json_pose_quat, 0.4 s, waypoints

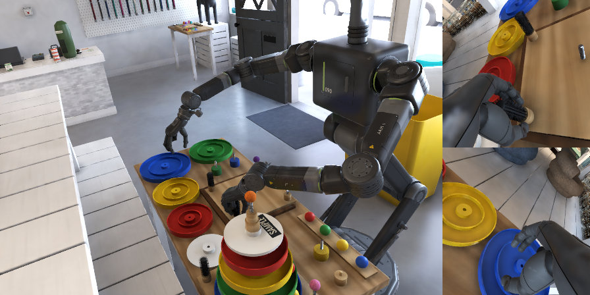R 562 -451 130, 0 0 -100, 99 12 0, 49, tips 15 15 124, 24 79 125, 6 79 125, -10 40 66, -21 39 60. L 506 3 55, 0 0 -100, -52 85 0, 28, tips 15 -24 124, 24 -67 126, 6 -66 125, -10 -43 56, -22 -41 51. Base. Camera 890 879 845, -33 -81 -48, -90 42 -10
{"right": {"position": [0.562, -0.451, 0.130], "rotation": [0.000, 0.664, 0.747, -0.001], "gripper": 0.049, "thumb": [0.015, 0.015, 0.124], "index": [0.024, 0.079, 0.125], "middle": [0.006, 0.079, 0.125], "ring": [-0.010, 0.040, 0.066], "little": [-0.021, 0.039, 0.060]}, "left": {"position": [0.506, 0.003, 0.055], "rotation": [0.001, 0.270, -0.963, 0.002], "gripper": 0.028, "thumb": [0.015, -0.024, 0.124], "index": [0.024, -0.067, 0.126], "middle": [0.006, -0.066, 0.125], "ring": [-0.010, -0.043, 0.056], "little": [-0.022, -0.041, 0.051]}, "base": [0.000, 0.000, 0.000]}

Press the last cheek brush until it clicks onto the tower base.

{"right": {"rotation": [-0.002, 0.660, 0.751, 0.002], "index": [0.023, 0.079, 0.125]}, "left": {"position": [0.505, 0.004, 0.119], "rotation": [0.000, 0.266, -0.964, 0.000], "gripper": 0.033, "thumb": [0.015, -0.023, 0.124], "index": [0.024, -0.071, 0.126], "middle": [0.006, -0.071, 0.125], "ring": [-0.010, -0.041, 0.061], "little": [-0.021, -0.040, 0.058]}, "base": [0.001, 0.000, 0.000]}
